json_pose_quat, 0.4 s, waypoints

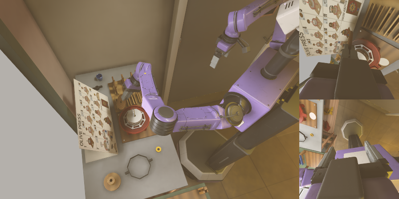R 259 40 432, 0 0 -100, 0 -100 0, 94. L 539 431 202, 17 56 -81, -31 -75 -59, 7. Base. Camera 69 732 1085, 35 -38 -86, -71 -70 2
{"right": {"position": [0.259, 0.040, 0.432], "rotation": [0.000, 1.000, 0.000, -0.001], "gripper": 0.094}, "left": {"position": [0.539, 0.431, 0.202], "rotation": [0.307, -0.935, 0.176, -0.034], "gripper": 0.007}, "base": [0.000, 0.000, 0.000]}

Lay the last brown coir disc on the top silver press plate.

{"left": {"position": [0.481, 0.438, 0.246], "rotation": [0.533, -0.836, 0.119, -0.054], "gripper": 0.000}}
